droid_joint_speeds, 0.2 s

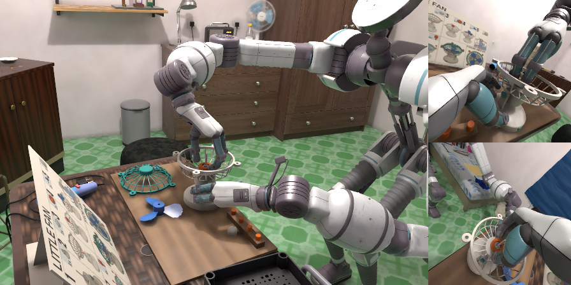R joints 129 26 -94 74 127 -74 -73, 806 3 864, 1 0 -100, -41 91 0, 44, tips 21 26 153, 34 90 154, 9 90 155. L joints 65 34 -29 102 70 -43 35, 806 53 777, 1 -84 -55, -98 9 -17, 63, tips 21 -19 153, 30 -112 155, 7 -92 154. Torso joints 276. Base. Camera 1246 836 1338, -45 -80 -40, -88 47 5

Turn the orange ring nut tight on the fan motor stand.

[-0.05, -0.54, 0.05, -0.77, 0.03, -1.31, -1.69, 0.63, 0.000, 0.000, 0.000, 0.000, 0.000, 0.000, 0.000, 0.000, 0.000, 0.00, 0.00, 0.00, 0.00, 0.00, 0.00, 0.00, 0.47, 0.000, 0.000, 0.000, 0.000, 0.000, 0.000, 0.000, 0.000, 0.000, 0.004, 0.000, 0.000, 0.00]
